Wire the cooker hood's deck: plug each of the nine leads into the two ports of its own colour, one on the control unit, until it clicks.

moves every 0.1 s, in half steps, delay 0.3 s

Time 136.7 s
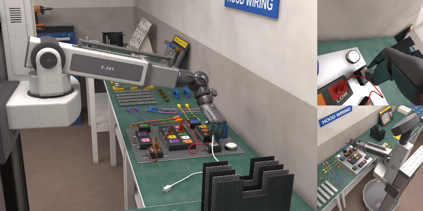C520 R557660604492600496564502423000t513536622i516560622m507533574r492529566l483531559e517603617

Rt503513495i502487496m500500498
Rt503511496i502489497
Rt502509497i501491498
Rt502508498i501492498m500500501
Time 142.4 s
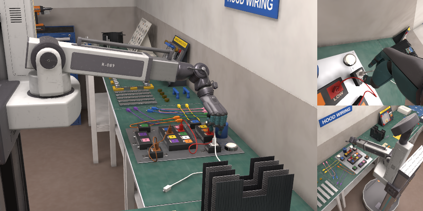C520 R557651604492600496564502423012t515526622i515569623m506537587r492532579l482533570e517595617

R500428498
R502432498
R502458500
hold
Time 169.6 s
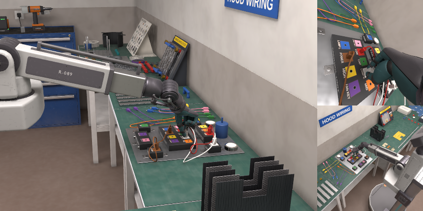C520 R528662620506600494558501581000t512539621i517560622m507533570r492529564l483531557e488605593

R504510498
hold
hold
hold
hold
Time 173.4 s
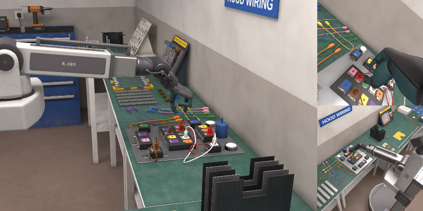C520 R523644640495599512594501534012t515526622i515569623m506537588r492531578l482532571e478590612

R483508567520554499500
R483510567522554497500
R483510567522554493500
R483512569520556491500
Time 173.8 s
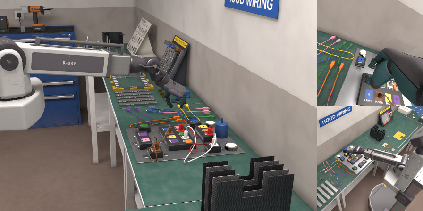C520 R519644657503596529599501490012t515526622i515569623m506537588r492531578l482532571e468593631

R483516567518556491500
R483518565518554489500
R484522563518554487500
R484528561516554487500
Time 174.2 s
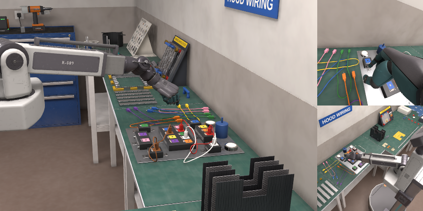C520 R516647672521590538587500451012t515526622i515569623m506537588r492531578l482532571e460598650

R486534557513556485500
R490538550511552484500
R495542536508538488500
R503540522504524494500
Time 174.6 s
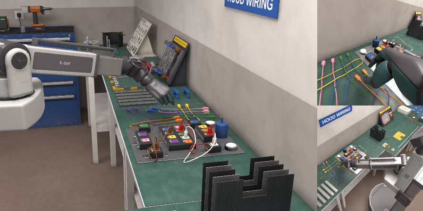C520 R512652686545582535561500421012t515526622i515569623m506537588r492531578l482532571e455607672

R506536508
R506528500
R504514496
hold
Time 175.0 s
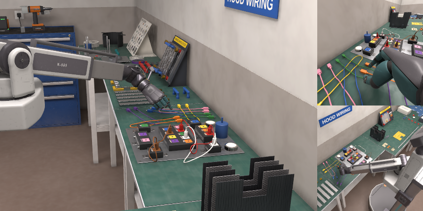C520 R512660693559577525539500408012t515526622i515569623m506537588r492531578l482532571e455617685

R502502498
hold
hold
hold
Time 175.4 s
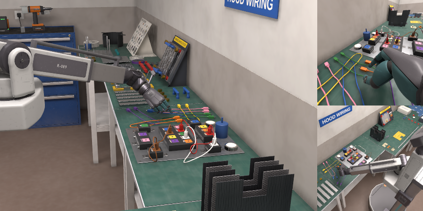C520 R512663693559577525539500408012t515526622i515569623m506537588r492531578l482532571e455618685

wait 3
R522512493500504500500t500503500i500499500
R540524488500506500500i500497500
R540528488502506500500t500503500
R526526491i500499500m500500499
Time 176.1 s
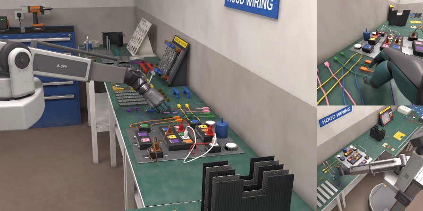C520 R513663693559577525539500408012t515526622i515569623m506537588r492531578l482532571e455619685

R514522493t501511497i502490498m500499497r500499498l501500498
R506516496t500502500i501497500m500500499r499500500l501500500
R502514496t500508498i501490498m500499498r500500498l501500498
R502512496t501510496i502487497m500498496r500499496l501499496
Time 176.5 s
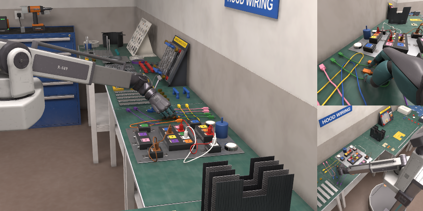C520 R520670690560577524536501407004t516532621i516564623m506536586r492531578l482532570e463625684

Rt500510497i501489497l502499496
Rt498508498i501493498m500498496r500499496l502499496
Rt497506499i500496499m501499496r500499496l501500496
Rt497504500i500498500m501499496r500499496l501499496
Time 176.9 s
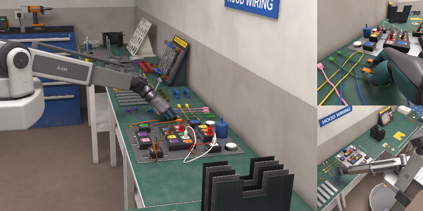C520 R520671690560576524536501407000t518535620i517558622m506534582r492530575l483531566e463626684

Rm500499496r500499496l500500498
R504502500t498509497i501491498m500500497r500500497
R504500500t498514495i502486496m500500496r500500496l500500499
Rm500499496r500499496l501500498
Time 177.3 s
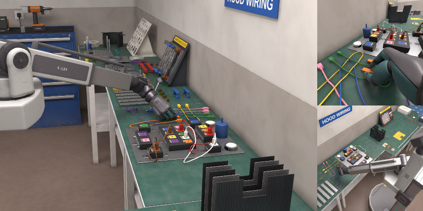C520 R520671690560576524536501407000t517535621i516559622m507533578r492529570l483531562e463626684

Rt500517494i503484495m500499496r500499496l501500497
Rm500500496r500500496
R502502498i502485495
hold
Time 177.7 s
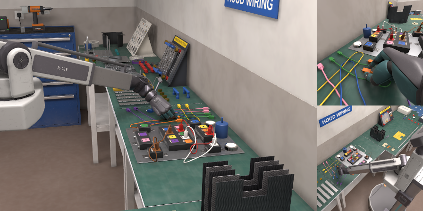C520 R520671690560576524536501407000t516535621i516558621m507532573r492528567l483531559e463626684

Rr500500497
hold
hold
R500498496
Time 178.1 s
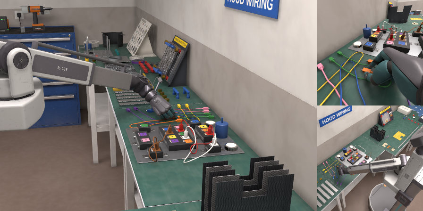C520 R520671690560576524536501407000t516536621i516558622m507533570r492529565l483531557e463626684

R496494496
R486492493t500514495i502487496l501500500
R476494489t501509497i502492498
R469494487t501507497i501493498r499501499l500500501
R469490487m500500501
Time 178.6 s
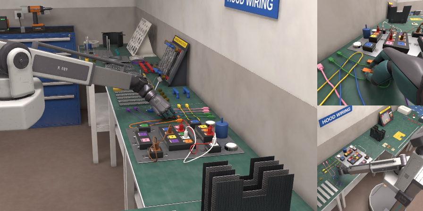C520 R518670689560577524536501407000t515536621i516559622m507533570r492528564l483531557e461625683

R471480487t501507498m500500502l500500502
R473470487
R480458491
R488448492
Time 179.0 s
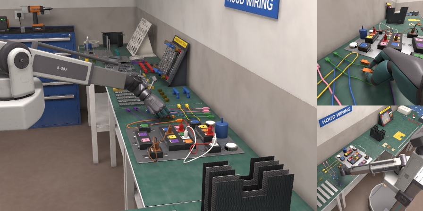C520 R513668687560577524536501407000t515536621i516560622m507533571r492529565l483531557e457624681

R502440490498496504500
R511438484496490508500
R521446477493478514500
R525458473487466523500
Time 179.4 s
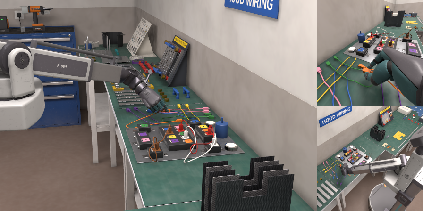C520 R509657685559577524537500407000t515536622i516560622m507533572r492529565l483531557e452613678

R529468469485460525500t501508497r500500499l501500502
R531472469483460525500
R531476469481462523500
R533480469479460521500
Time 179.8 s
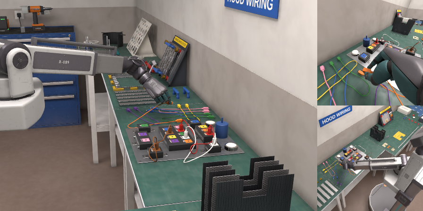C520 R513648680541587528557500418000t515536622i516560622m507533572r492529565l483531558e458600668

R533482467479460521500
R533484467477460519500
R533486467475460517500t502508497i501493498
R533490465473460515500t502509497i501492498
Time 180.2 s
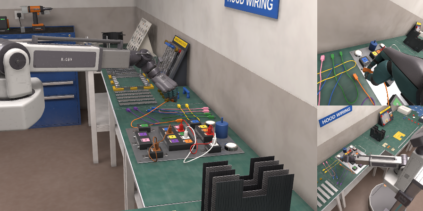C520 R519643673518596523578500437000t515536621i516560622m507533572r492529565l483531558e467592659

R533492465472462511500t502511496i502490497m500500499l501500500
R533492467472462509500t501512496i502488497r500500498
R531494467470462509500t501513495i502486496m500500498
R531496465470460507500t501515494i502485496l501500500
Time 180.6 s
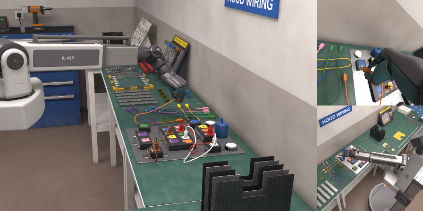C520 R524641666504600508591500459000t516536621i516560622m507533572r492529565l483531558e475589655

R529498467470460505500t502516493i503483495
R529498467470462501500
R529500467470462499500i502485495
R527502467470460497500t501518492r499500498
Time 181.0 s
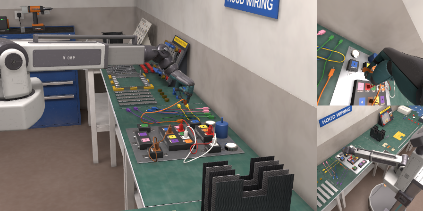C520 R530640659498599487599500488000t516537621i516559622m507533570r492529565l483530557e482587651

R527504467470460495500
R525504467470462493500
R523506467472462491500t502516494i503483495
R523510467472462489500
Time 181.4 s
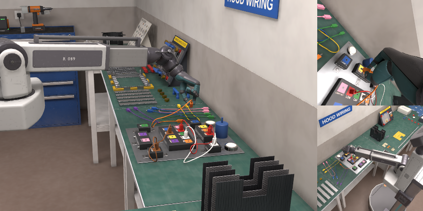C520 R537640650508592463598500520000t516537621i516560622m507533570r492529564l483530557e486589646

R523512467471460487500
R521514469473460485500
R519520469475462483500
R517524471477464483500t501518492i502486495
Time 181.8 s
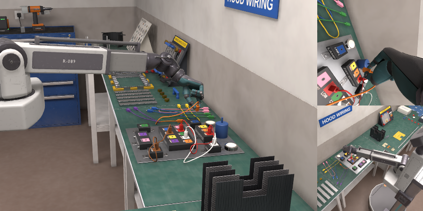C520 R543642643528581449588500548000t517536622i517559622m507533570r492529564l483530557e485594640

R515532475483470485500
R511534480490478488500t501515493i502488496
R508534488t500509497i500491498l500501500
R504528494t500506498i501492498l500500501
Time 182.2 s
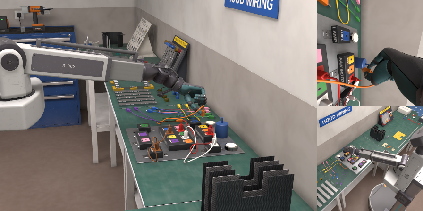C520 R547646638549569446574500567000t517537621i517559622m507533570r492529564l483530557e482601633

R504516496500500500500i501491498m500500501r500501499
Rm500500502r500501500l501500502
hold
hold
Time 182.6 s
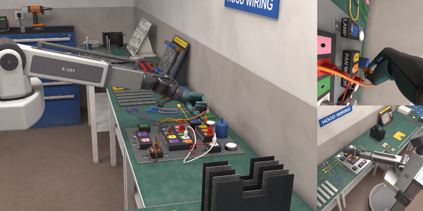C520 R548652636555565448569500572000t516537621i516560622m507533570r492529564l482531557e482609629

hold
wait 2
R504510496502500500500
R508518494504500500500
R510518494504500500500
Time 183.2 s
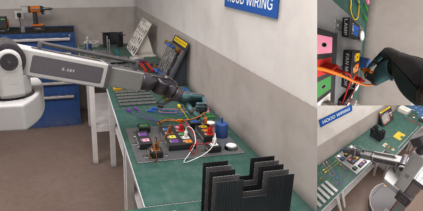C520 R548652636555565448569500572000t516536621i517560622m507533572r492530565l483531558e482609629

R508514498
R508510500
R508508500
R508506498
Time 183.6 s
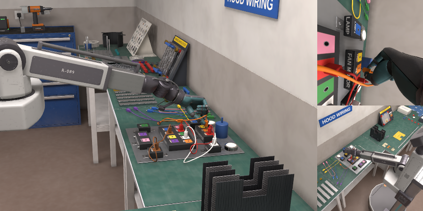C520 R550655635555566449569498572000t516536621i517560622m507533572r492530565l483531558e483612628

R506506500
hold
R500504498t501509497
R498506498t502511496i501491498m500500499
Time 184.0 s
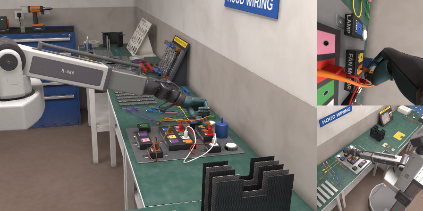C520 R551657635555566449569498572000t516536621i517560622m507533572r492530565l483531558e485614628

R496506498t502513495i501489497r500500498l501500500
Rt503514494i502487496m500500498
R500504498t503516494i502486496
Rt503517493i503484495l501500500
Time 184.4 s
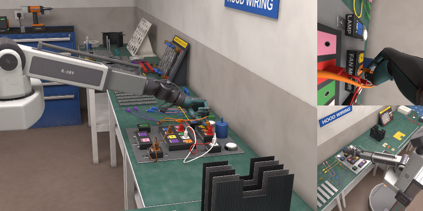C520 R550658635555566449569498572000t515536621i516559622m507533572r492530565l483531558e484614628

R502504498i503483495
hold
Ri502484495
R502504498
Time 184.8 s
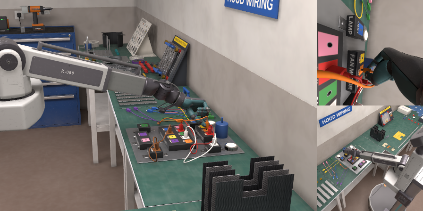C520 R550658635555566449569498572000t515538621i516560622m507533570r492529564l483531557e484614628

hold
R502504498502500504500
R506502494510500512500t504515494i502486496
R508500492521500521500
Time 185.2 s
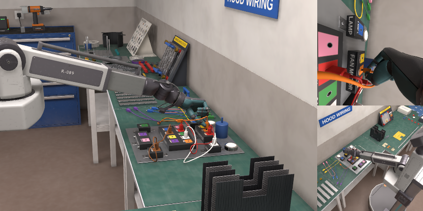C520 R550658636555566449569498572000t515537621i516560622m507533570r492529564l483531557e484614628

R508498492525500527500
R506498494527500529500
R502500496527500529500t503514494i502487496
R502500496527500529500t501513496i502485496
